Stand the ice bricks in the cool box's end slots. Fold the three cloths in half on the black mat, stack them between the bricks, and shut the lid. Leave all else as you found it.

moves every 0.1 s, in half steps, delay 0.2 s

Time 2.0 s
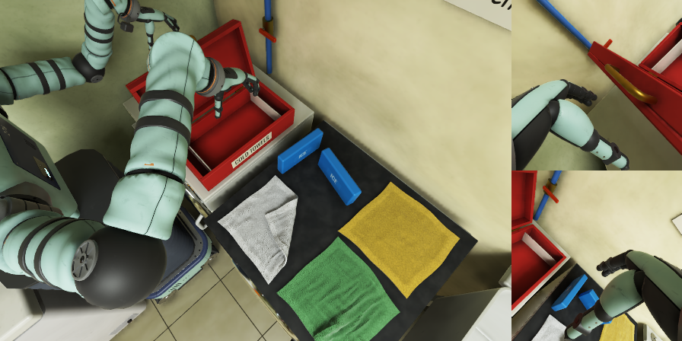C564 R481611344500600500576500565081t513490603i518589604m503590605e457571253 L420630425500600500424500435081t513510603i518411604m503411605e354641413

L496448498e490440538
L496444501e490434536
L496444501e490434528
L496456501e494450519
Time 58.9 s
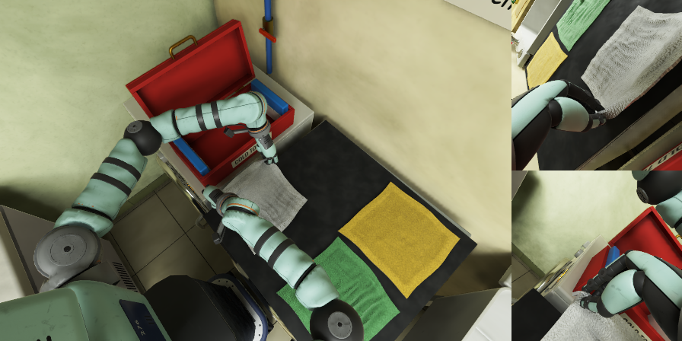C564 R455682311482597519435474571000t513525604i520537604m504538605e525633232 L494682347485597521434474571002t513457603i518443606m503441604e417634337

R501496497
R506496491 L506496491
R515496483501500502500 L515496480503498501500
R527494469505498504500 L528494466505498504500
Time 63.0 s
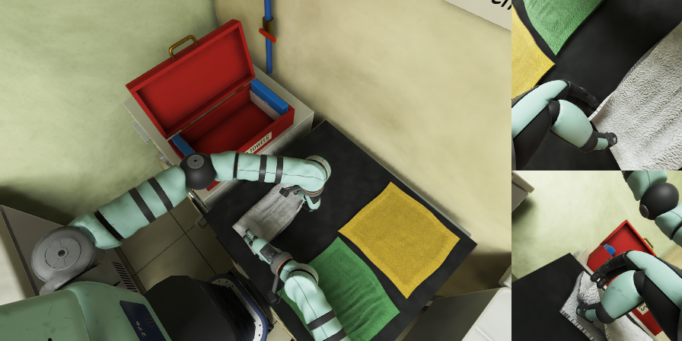C564 R484699283463585539442447562037t513514604i518564605m503563605e541664186 L523699316465585540440447560036t513485604i518436605m503436605e454638314

R499486496494500495500 L501486494494500495500
R499478496492500491500 L499478496492500491500
R496468501488500489500 L494468502489500488500
R488456508484498484500e522402553 L488458508484502484500
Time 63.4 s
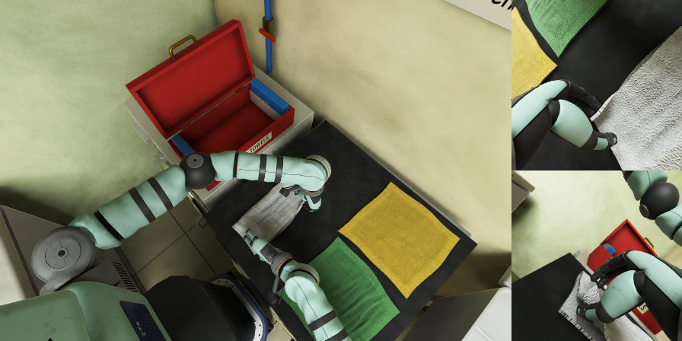C564 R484697282466587536441450563036t513515604i518564605m503563605e544658188 L523698316468587538439450562036t513485605i518436605m503436605e452638316

R480450516479498480500e513388571 L480450516479502480500
R472448526477500477500e495396581 L470446528475500478500
R463452535477502477500 L463452535475500478500
R457456539475502478500 L458458541477502477500
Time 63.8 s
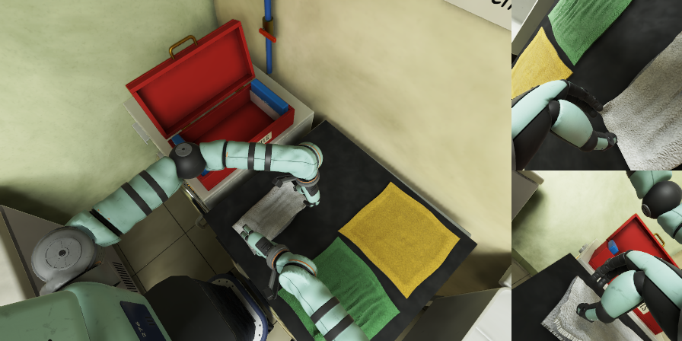C564 R482689284477594524435466568036t513515604i518564605m503563605e546635202 L521689318480594526434467567036t513485605i518436605m503436605e442636325

R457466539475500478500 L456468542478502479500
R460474537479500480500 L460476537480500482500
R467482530485500486500 L469484529484500487500
R478486517492500491500 L479488519489500491500
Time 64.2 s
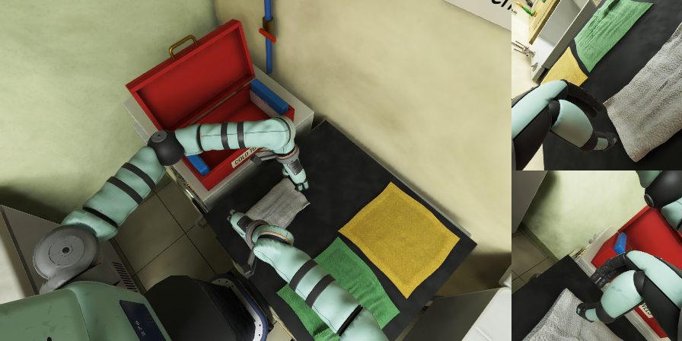C564 R474681293493600507431491572036t513515604i518564605m503563605e537620220 L513681327496599510431490572036t513485605i518436605m503436605e427639333

R488490508497500495500 L490492510494500495500
hold
hold
R499498496500500500500
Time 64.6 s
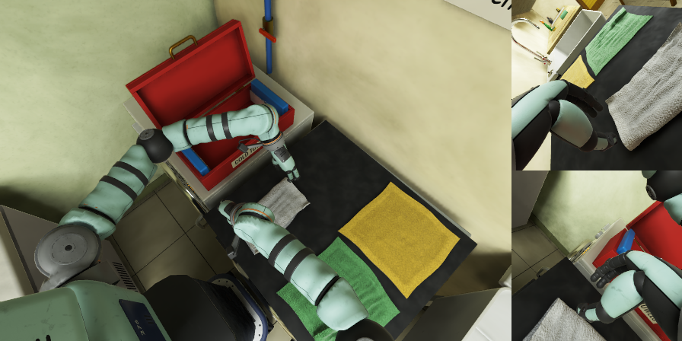C564 R470679297500600500431500572036t513515604i518564605m503563605e532617226 L509679331503600502431500572036t513485605i518436605m503436605e423640334

hold
hold
hold
hold
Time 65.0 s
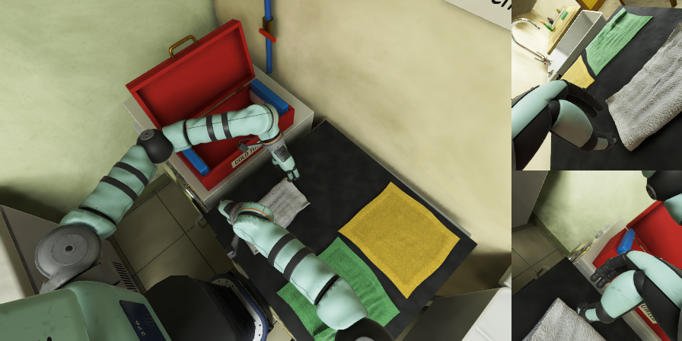C564 R470679296500600500431500573036t513515604i518564605m503563605e532617226 L509680330502600502431500572036t513485605i518436605m503436605e423640334

R502498496
hold
hold
L498496497
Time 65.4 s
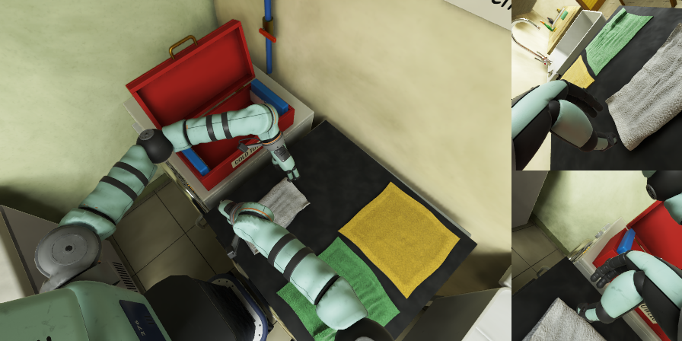C564 R470679296500600500431500572036t513515604i518564605m503563605e532617226 L509680331502600502431500572036t513485605i518436605m503436605e423640334

hold
R499498496 L499498498
R501506497499500498500 L499506498499502498500
R502518499498500497500 L502518499496502498500
R501536502494502495500 L501536502492502496500
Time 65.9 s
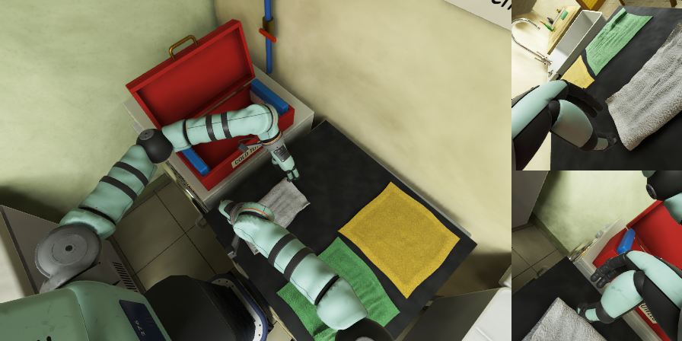C564 R471679296500600500431500572036t513515604i518564605m503563605e532617226 L509680331503600502431500572036t513485605i518436605m503436605e423641334

R502552503492504491500 L501550504490502492500e508532490
R503560505490502490500 L500560507487502492500e510536486
R505562504490502490500 L502564506488502493500
R504556502492502491500 L501556504491502494500
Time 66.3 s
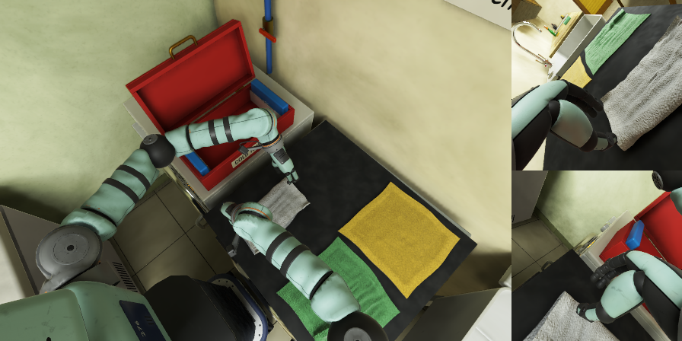C564 R471689297505600494432507573036t513515604i518564605m503563605e528622230 L510689332506600495432508573036t513485605i518436605m503436605e424647332

R503544501494502495500 L500544500495502496500
R501530497 L501532497
R499520496 L501518497499500498500
R498510497502500499500 L498510497
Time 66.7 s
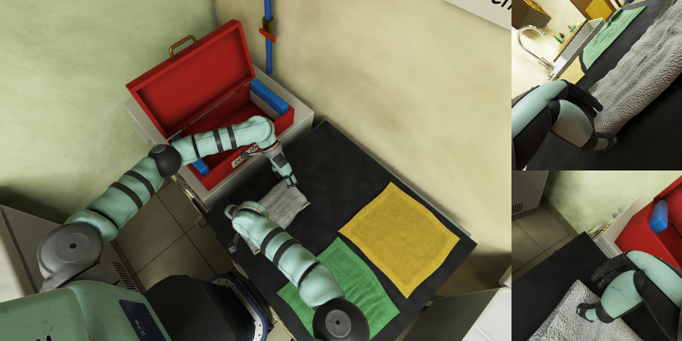C564 R472701298510599488434515573036t513515604i518564605m503563605e525627233 L510701333510599488434515573036t513485605i518436605m503436605e426654329

R499504498 L498506497
R502502499
R502502499
Ri500501501
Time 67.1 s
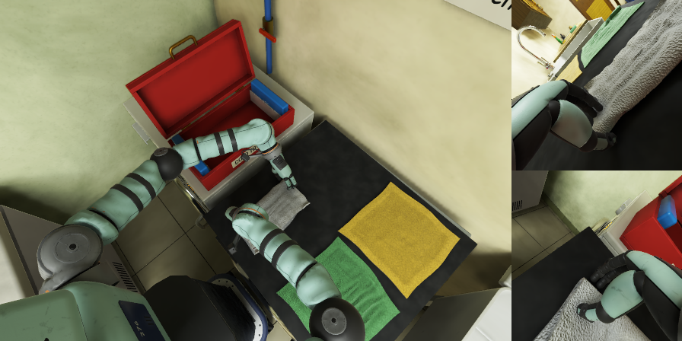C564 R472703298510599489434515574036t512515604i518563605m503563605e525629233 L510703333511599488434516573036t512485604i517436605m503436605e427654328

L499506498500500500500
Rt500502501i500499501m500498501 Lt501498500i500503500m500503500
Rt500505500i500495500m500495500 Lt500496500i500505500m500505500
Lm500505500
Rt500506500i500494500m500494500 Lt500496500i500505500m500505500
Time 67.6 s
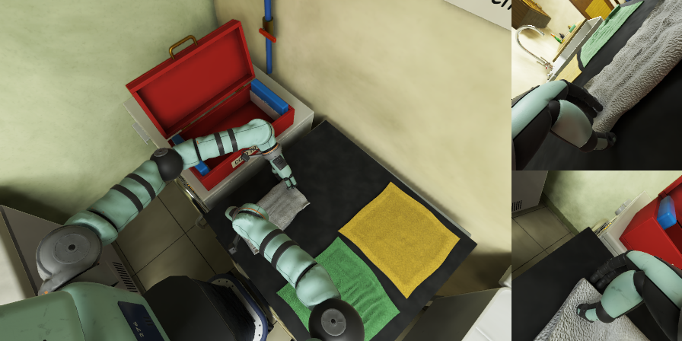C564 R472703298510599489434515574034t512516605i518562606m503561606e525629233 L510703333510599489434515574033t512484604i517438605m503438605e427654328

Ri500494500m500495500 Lt500496500i500505500m500506500
Rt500505500i500494500m500495500 L501504494i500505500m500506500
Rt500506500i500492500m500495500 Lt500496500i500506499m500506499
Rt500506500i500492499m500495500 Lt500495500i500506499m500506499
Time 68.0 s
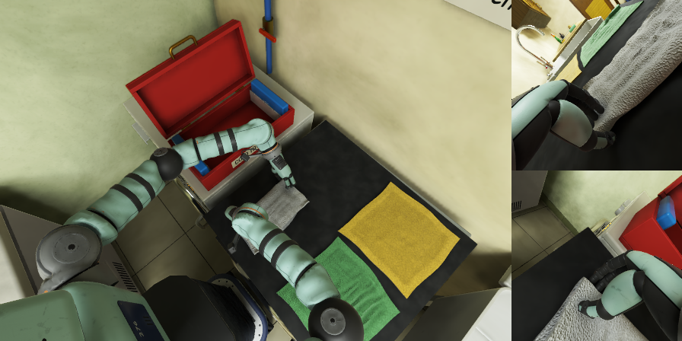C564 R472703298510599489434515574025t512520605i518560606m503555605e525629233 L510703333510599489434515574028t512483604i517442606m503444606e427654328

Rt500506500i500490499m500495500 Lt500494500i500506500m500506500
Rt500507499i500491499m500495500 Lm500505500
Rt500508499i500494500m500495500 Lt500493500i500505500m500506500
Rt500503499i500494500m500494500 Lt500491499i500507499m500507499
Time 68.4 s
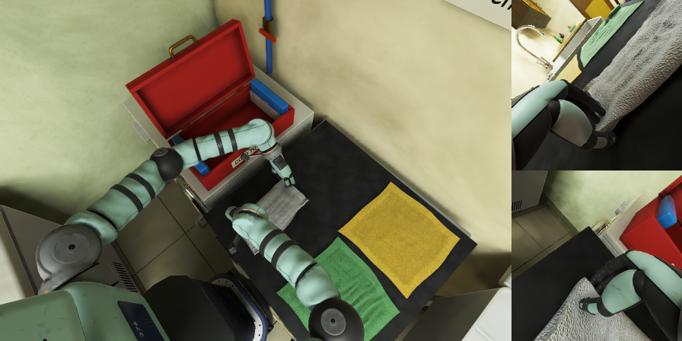C564 R472703298510599489434515574014t512523605i518551606m503549606e525629233 L510703333510599489434515574024t512484605i518447606m503449606e427654328

Ri500494500m500494500 Li500507499m500507499
Ri500493499m500494499 Lt501490499i500507499m500507499
Ri500492498m500493499 L499506498i500507500m500502499
Rm500494499 Lt501496499i500507499
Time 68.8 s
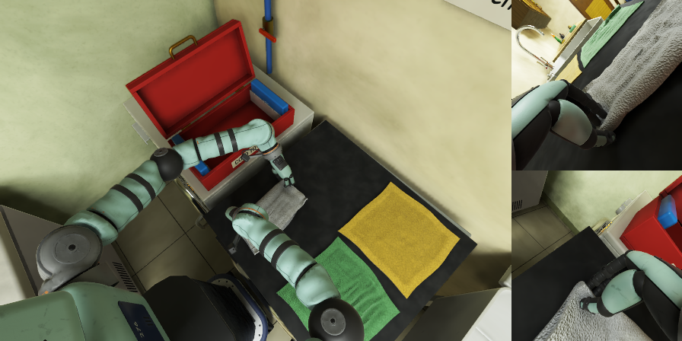C564 R472703298510599489434515574010t512523605i518546606m503544606e525629233 L510703333511599488434516574017t512481605i518452606m503452607e427654328

Rt501507499i499496499m501498499 Li500508498
Rt501513497i498493497m501497497 Lt500493499i500506498m501504499
Rt502519495i498490496m501495497 Lt501487498i499509497m501505498
Ri499489496m500494497 Lt501482496i498512495m501507497
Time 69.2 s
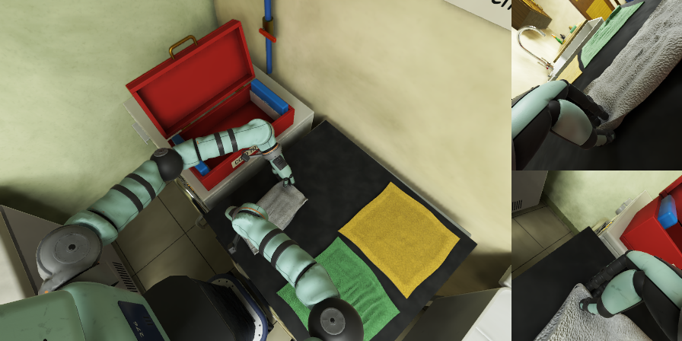C564 R472703298510599489434515574007t512523605i518543606m504542606e524629233 L510703333511599488434516573015t513481605i518454607m503453606e427654328

R502500496501500502500 L499506498501500502500t501481495i498512495
R502498496506500505500t502516495 L501502497507500507500
R504496495512500511500t502517495i498489496m501493497 L501500494513500513500
R505496494515500514500e525516476 L504500495515500514500
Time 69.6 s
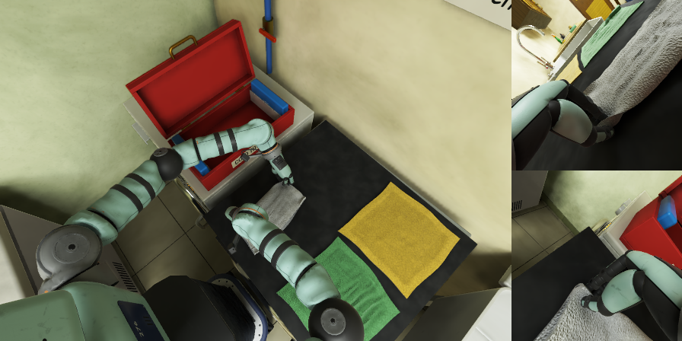C564 R472703298509599491434513574003t512526605i519541605m503542606e526629232 L510703333509599490434513574004t514474604i517458605m504457604e427654328

R505496497515500514500m501492497e523516477 L502498496515500514500
R503492498510500510500t502517495 L501494497511500509500i500509496m500502499
R502486499 L500488500m500503499
R500474500t502518495m502492496 L499474503503500501500
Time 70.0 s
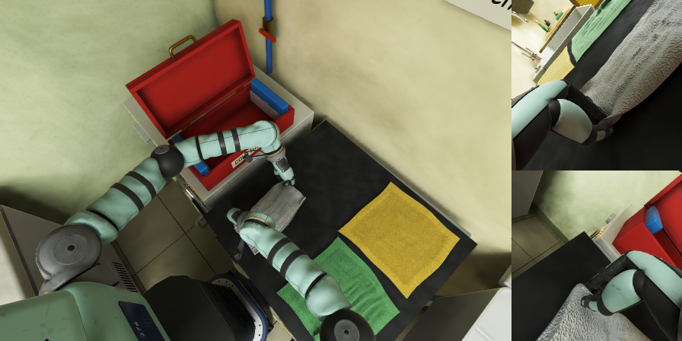C564 R472702298500600500433500574002t512526605i520541605m502541607e530632228 L510702333500600500433500574003t514473604i516458605m504458604e428651329

R499460506500502500500i496490495 L501460504503500498500
R500444510500504500500i496489495 L502442506506500498500i500510496
R500432514499504503500 L503428512509498499500
R505422521498506504500 L505420518513498498500t500487496
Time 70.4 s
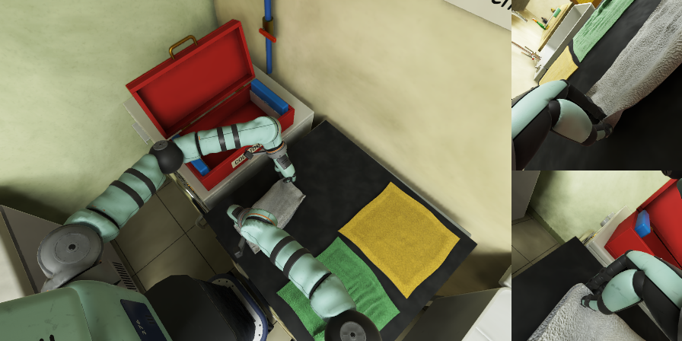C564 R473694300499600500434500575002t511527605i517542605m503541607e530627228 L511695334501600503433498574002t514473604i517458605m504459604e428647331

R508414529498508504500 L507416524515498497500
R508414536498508504500 L509416530518498498500e511446505
R507420542498510504500 L510418536522498497500m500503499e510446500
R507426549496512505500 L512424543525498495500e513452498
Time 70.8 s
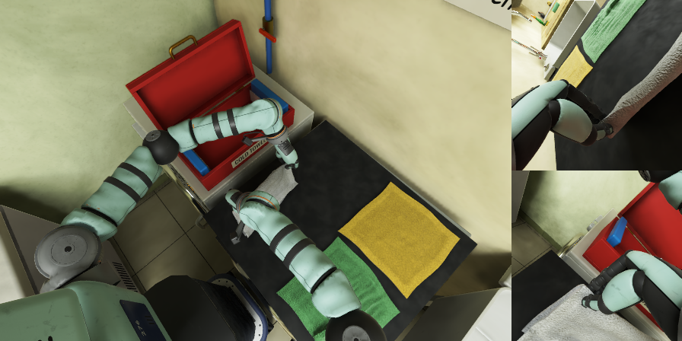C564 R474677307497600498438499579002t511527605i516542605m503541607e529618229 L512677341502599514432491573002t515473604i517458605m504459604e428636333

R510430554496512505500 L513430547528496495500
R511434558497514507500 L515434550530496494500i499510496
R512438560497516507500 L516438552532498493500
R510446554498514504500 L513446547530498494500
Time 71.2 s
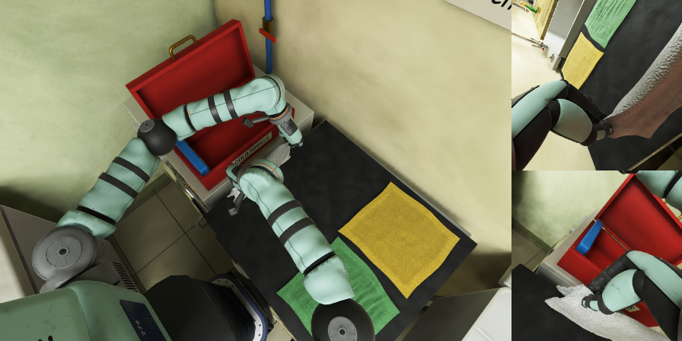C564 R476661319492600495446500584002t511527605i516542605m503541607e521613235 L516662352506594534429480568002t514473604i517458605m504459604e431626333

R507454546498512504500 L510454539525496495500t500486496i500510496
R504466531499508503500 L508466526519496496500m500503499
R502476518501506502500 L506476515513498498500
R503488508 L503486505t500485495i499510496
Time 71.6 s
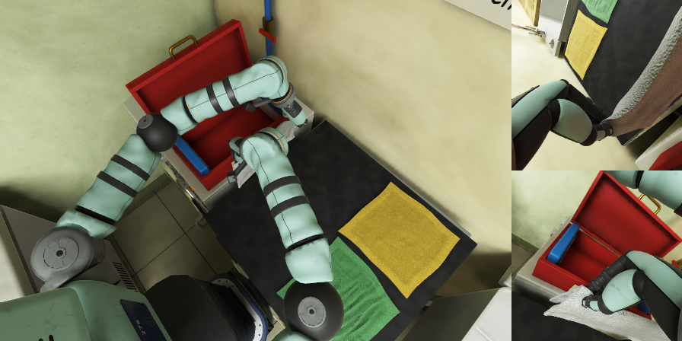C564 R478652330488599493453500588002t511527605i516542605m503541607e511612241 L518652362508586550427471562002t514474605i517459605m504459604e433621331

R502496499 Lt500484495m500503499
hold
Li501510496
hold
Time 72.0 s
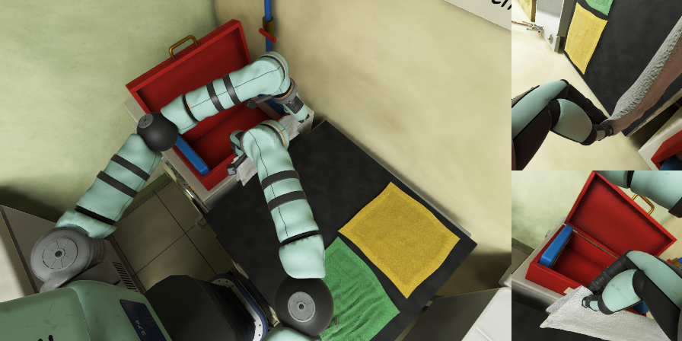C564 R478650331487599494455500589002t511527605i516542605m503541607e510611242 L519651364508585553427469561001t513474605i515460605m504460604e434620331

Lm500503498
Lt499483495m500504499
Lm500503499
hold
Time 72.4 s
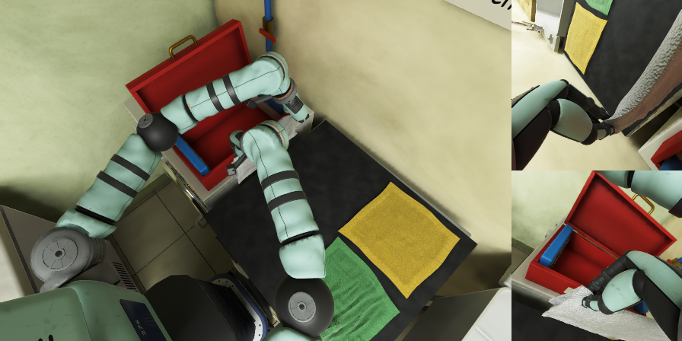C564 R478650331488599494455500589002t511527605i516542605m503541607e510611242 L519651364508585553427469561000t516474605i521460605m503461604e434620331

Li495510495m501503498
hold
Lt498483494
hold
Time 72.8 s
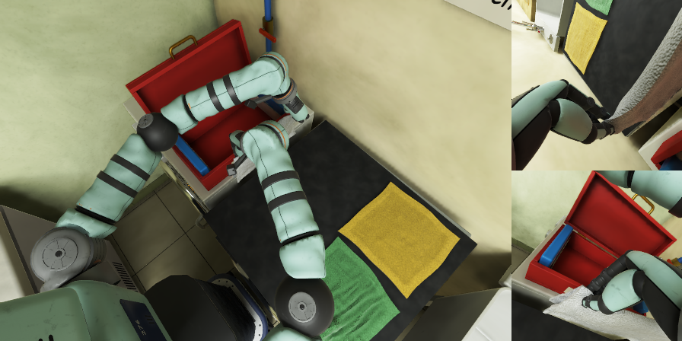C564 R478651331488599494455500589002t511527605i516542605m503541607e510611242 L519651364508585553427469561000t516473605i522460605m504462604e434620331

Li494510496
hold
hold
B500501500
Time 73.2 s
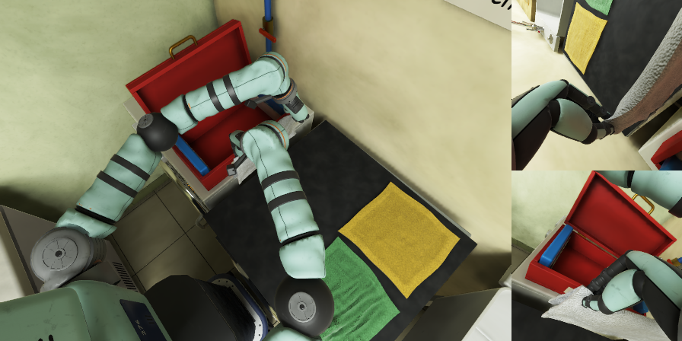C564 R478651331488599494455500589002t511527605i516542605m503541607e510611242 L519651364508585553427469561000t516473605i522460605m504461604e434620331

B500510500
B500525500
L491498504 B500539499
B500549499
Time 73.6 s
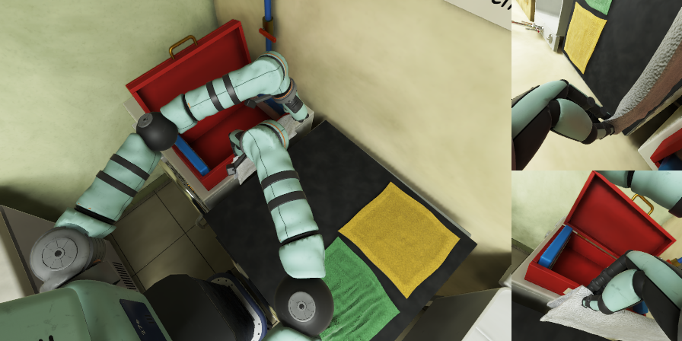C564 R477650333487599495455499589002t511527605i516542605m503541607e506611246 L517651365508584553427468561000t516474605i522461605m504461604e430620335

B500553500
B500551500
B500543500
B500530500
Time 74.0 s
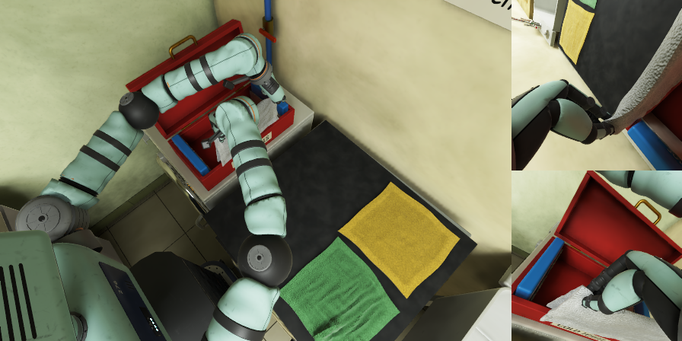C564 R460651353488599494455500589002t511527605i516542605m503541607e492611262 L500651385509585552427470561000t516474605i522461605m504461604e416620351

B500514500
hold
hold
hold
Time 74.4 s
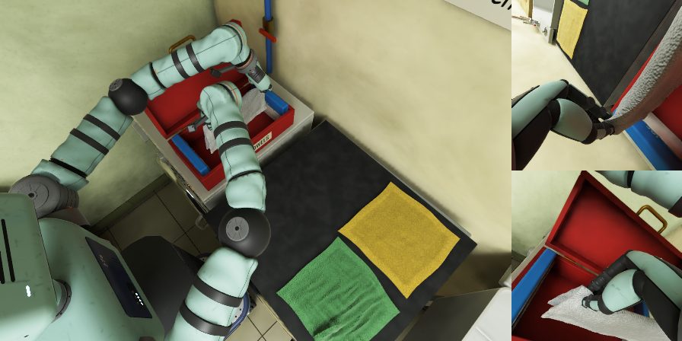C564 R455651358488599494455500589002t511527605i516542605m503541607e488611268 L496651390508585552427469561000t516474605i522461605m504461604e411620357

hold
hold
hold
hold
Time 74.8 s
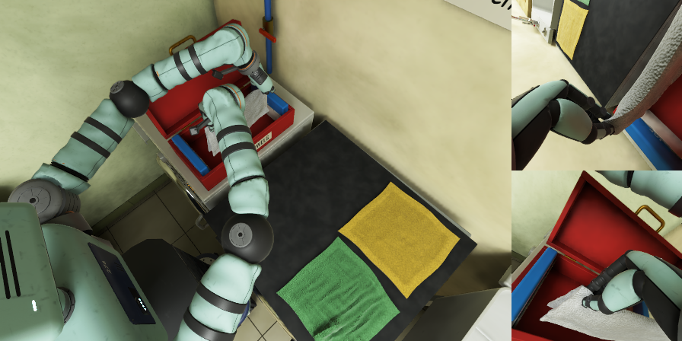C564 R455651357488599494455500589002t511527605i516542605m503541607e487611268 L496651390508585552427469561000t516474605i522461605m504461604e411620357

hold
hold
hold
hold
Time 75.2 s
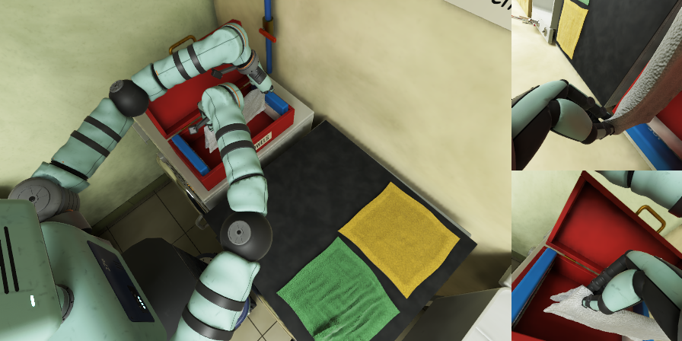C564 R456650357487599494455500589002t511527605i516542605m503541607e487611268 L496651390508585553427469561000t516474605i522461605m504461604e411620357

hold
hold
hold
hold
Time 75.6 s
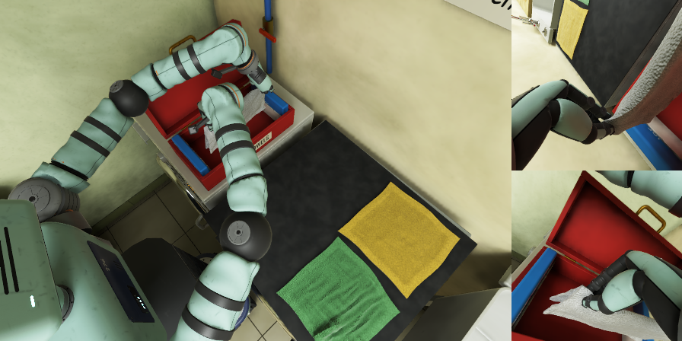C564 R455651358488599494455500589002t511527605i516542605m503541607e487611268 L496651390508585552427469561000t516474605i522461605m504461604e411620357

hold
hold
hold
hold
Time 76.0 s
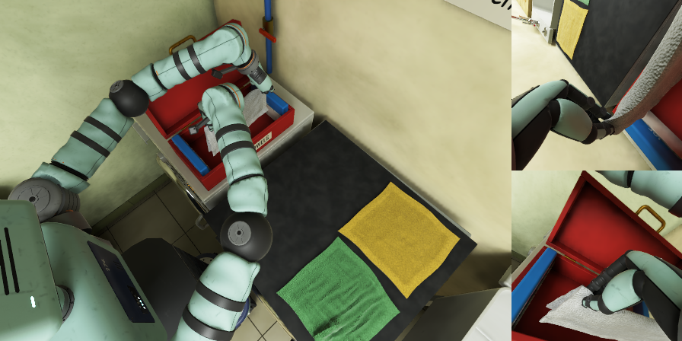C564 R456651357488599494455500589002t511527605i516542605m503541607e487611268 L496651390508585553427469561000t516474605i522461605m504461604e411620357

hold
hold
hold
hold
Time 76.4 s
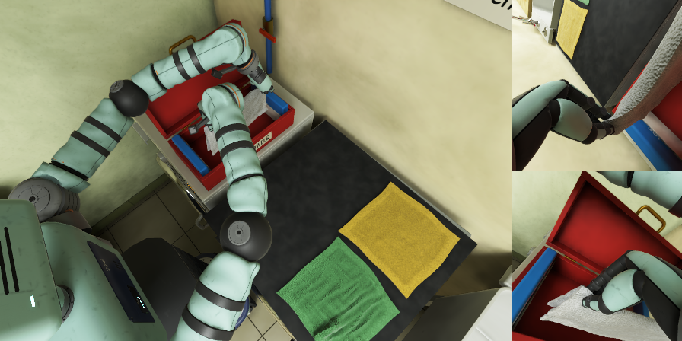C564 R455651357488599494455500589002t511527605i516542605m503541607e487611268 L496651390508585553427469561000t516474605i522461605m504461604e411620357

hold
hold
Re498516504
Re499528503
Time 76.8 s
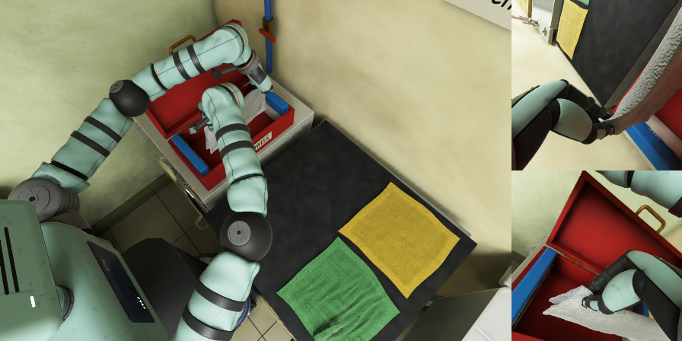C564 R455651357488599494455500589002t511527605i516542605m503541607e487611268 L496651390508585553427469561000t516474605i522461605m504461604e411620357

Re497534507
R499498496e495532506 L498498497
R497506495 L498504497
R497514495 L497512495499500503500
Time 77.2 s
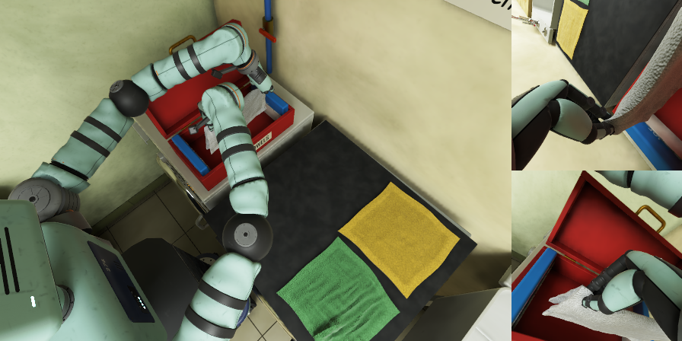C564 R456651357487599494455500589002t511527605i516542605m503541607e487617269 L496651390508585553427469561000t516474605i522461605m504461604e411620357

R497528495 L495526496499500506500
R497538495 L495536496498498508500
R497548495 L497546495501498509500
R498552494503500501500 L497552492503498508500
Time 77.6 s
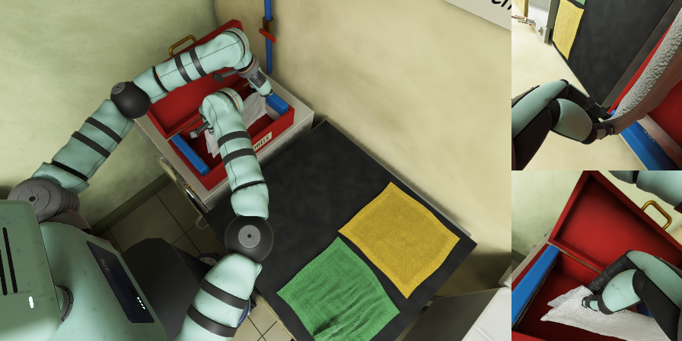C564 R455657357488599494455500589002t511527605i516542605m503541607e488622269 L495657390505585552428467561000t516474605i522461605m504461604e411623357

R500556493504500502500 L500554490503496508500
R502554492505500504500 L502554492506496508500
R499552496507502503500 L499552496508496509500
R496552501507502503500 L496552501510496508500
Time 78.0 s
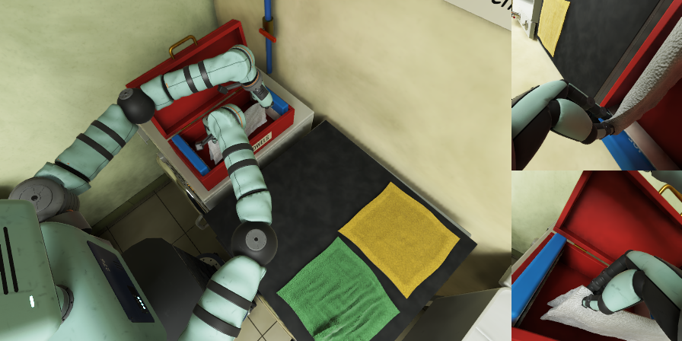C564 R455670357486599496455497589002t511527605i516542605m503541607e490630267 L495670389498584554429461558000t516474605i522461605m504462604e413628356

R488550508507500503500 L488550508513494508500
R481546515508500502500 L483546514513494508500
R476542519510502500500 L478544517513494508500
R475538520512502497500e470516513 L476538521515492507500
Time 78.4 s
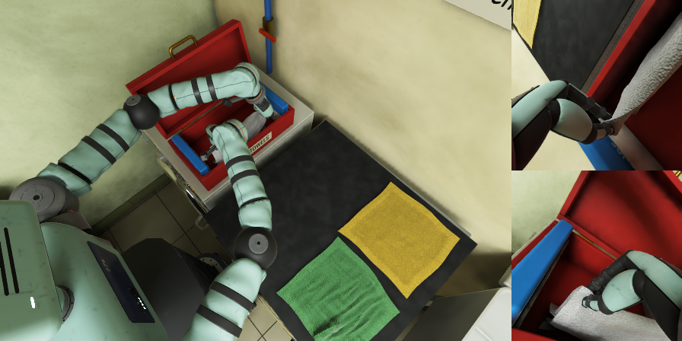C564 R453681360484599502456492589002t511527605i516542605m503541607e488638268 L493682392490579561429452551000t515474605i522461605m504462604e413633356

R473534521514500488500e467504513 L474534523516492509500
R474528523516500481500 L477530523513494508500
R473526521520500476500 L475528524513494508500
R472524519522500475500 L475524524513494508500
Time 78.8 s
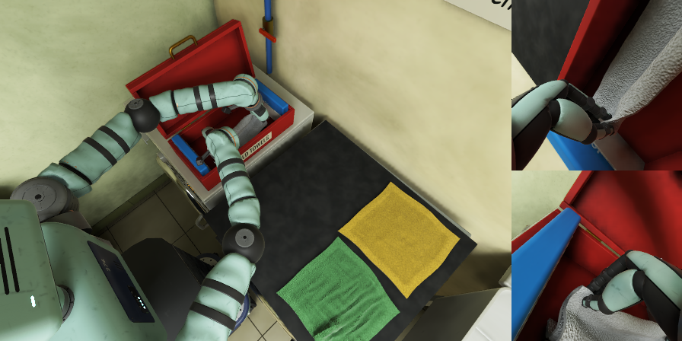C564 R447690365492599511455486588002t511527605i516542605m503541607e481640270 L488690398482571568430443542000t515474605i522461605m504462604e412637356

R474518518519500478500 L479520519512494507500
R479514515515500480500 L483514514511496505500
R484510509513500487500 L487510509507498503500
R491504504509500492500 L491504504504498502500
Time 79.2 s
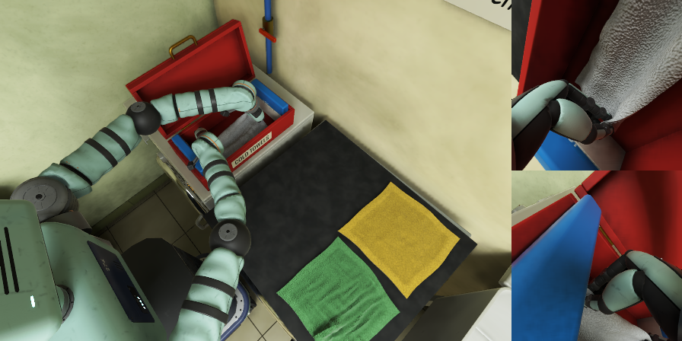C564 R442695371509597525452482586002t511527605i516542605m503541607e474641273 L483695403476564573431436534000t515474605i522461604m504462604e412639356

L496500501
hold
hold
hold
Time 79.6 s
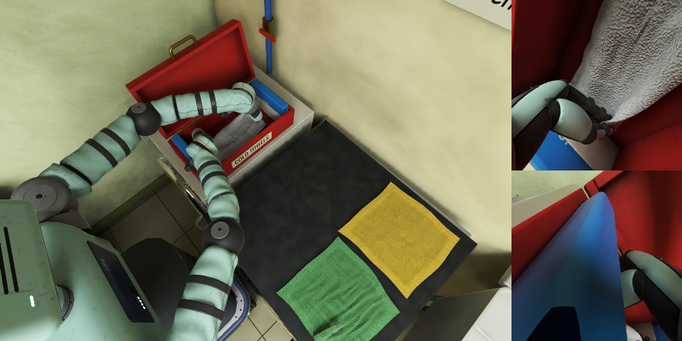C564 R441696372512595528451481585002t511527605i516542605m503541607e472641273 L482696404475563574432435532000t515474605i521461604m504462604e412639356

hold
hold
R500496493 L499494496
R499496491
L498494497
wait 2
